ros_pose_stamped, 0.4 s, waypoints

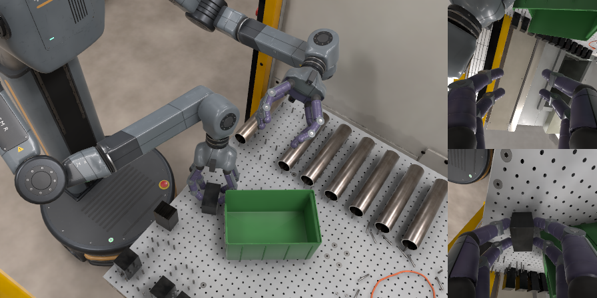R 579 2 42, 14 -27 -95, 89 45 0, 40, tips 22 -30 176, 22 29 176, -22 29 176, -22 -29 176. L 691 124 304, 17 -97 -18, 94 22 -28, 72, tips 22 46 176, 22 -45 176, -22 -45 176, -22 45 176. Camera 924 -459 1129, -31 46 -83, 80 60 3
right_pose: {position: {x: 0.5788, y: 0.0022, z: 0.0424}, orientation: {x: 0.516, y: 0.842, z: -0.082, w: 0.132}}
right_gripper: {position: 0.0399}
right_thumb: {thumb_x: 0.0221, thumb_y: -0.0298, thumb_z: 0.1759}
right_index: {index_x: 0.0221, index_y: 0.0293, index_z: 0.1763}
right_middle: {middle_x: -0.0221, middle_y: 0.0294, middle_z: 0.1764}
right_ring: {ring_x: -0.0221, ring_y: -0.0295, ring_z: 0.1764}
left_pose: {position: {x: 0.6905, y: 0.1237, z: 0.3035}, orientation: {x: 0.403, y: 0.652, z: -0.479, w: 0.427}}
left_gripper: {position: 0.0717}
left_thumb: {thumb_x: 0.0221, thumb_y: 0.0456, thumb_z: 0.1757}
left_index: {index_x: 0.0221, index_y: -0.0453, index_z: 0.1760}
left_middle: {middle_x: -0.0221, middle_y: -0.0453, middle_z: 0.1760}
left_ring: {ring_x: -0.0221, ring_y: 0.0453, ring_z: 0.1760}

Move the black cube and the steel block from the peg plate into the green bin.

right_pose: {position: {x: 0.5789, y: 0.0022, z: 0.0423}, orientation: {x: 0.516, y: 0.842, z: -0.082, w: 0.132}}
right_gripper: {position: 0.0203}
right_thumb: {thumb_x: 0.0221, thumb_y: -0.0021, thumb_z: 0.1647}
right_index: {index_x: 0.0221, index_y: -0.0101, index_z: 0.1587}
right_middle: {middle_x: -0.0221, middle_y: -0.0101, middle_z: 0.1582}
right_ring: {ring_x: -0.0221, ring_y: 0.0106, ring_z: 0.1583}
left_gripper: {position: 0.0716}
left_thumb: {thumb_x: 0.0221, thumb_y: 0.0453, thumb_z: 0.1758}
left_index: {index_x: 0.0221, index_y: -0.0454, index_z: 0.1762}
left_middle: {middle_x: -0.0221, middle_y: -0.0454, middle_z: 0.1762}
left_ring: {ring_x: -0.0221, ring_y: 0.0454, ring_z: 0.1762}
